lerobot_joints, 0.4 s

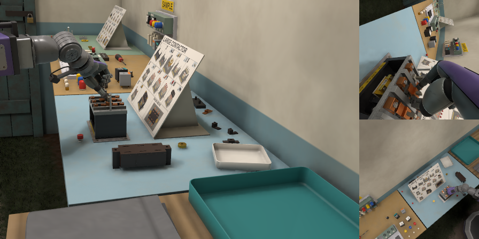R joints -42 92 20 26 -48 -85, 495 470 117, 57 15 -81, -26 97 0, 0, tips 15 34 123, 16 64 123, 7 33 73, -8 30 66, -18 31 59. Torso joints 618. Base. Camera 803 -714 479, -6 94 -34, 100 8 5
{"j1.pos": -42.0, "j2.pos": 92.4, "j3.pos": 19.7, "j4.pos": 25.6, "j5.pos": -48.2, "j6.pos": -84.9, "grip.pos": 0, "thumb_x.pos": 15.5, "thumb_y.pos": 34.2, "thumb_z.pos": 122.5, "index_x.pos": 15.6, "index_y.pos": 64.2, "index_z.pos": 122.5, "middle_x.pos": 6.8, "middle_y.pos": 32.7, "middle_z.pos": 73.0, "ring_x.pos": -8.1, "ring_y.pos": 29.6, "ring_z.pos": 66.3, "little_x.pos": -18.0, "little_y.pos": 31.5, "little_z.pos": 59.1, "t1.pos": 618.3, "forward.pos": 0.0, "left.pos": 0.0, "turn_left.pos": 0.0}

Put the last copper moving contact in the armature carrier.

{"j1.pos": -42.0, "j2.pos": 92.4, "j3.pos": 19.7, "j4.pos": 25.6, "j5.pos": -48.2, "j6.pos": -84.9, "grip.pos": 5, "thumb_x.pos": 15.5, "thumb_y.pos": 30.6, "thumb_z.pos": 122.2, "index_x.pos": 15.6, "index_y.pos": 67.3, "index_z.pos": 123.5, "middle_x.pos": 6.8, "middle_y.pos": 33.2, "middle_z.pos": 76.9, "ring_x.pos": -8.0, "ring_y.pos": 29.6, "ring_z.pos": 69.2, "little_x.pos": -17.3, "little_y.pos": 31.4, "little_z.pos": 61.2, "t1.pos": 618.4, "forward.pos": -0.1, "left.pos": -0.3, "turn_left.pos": 0.0}
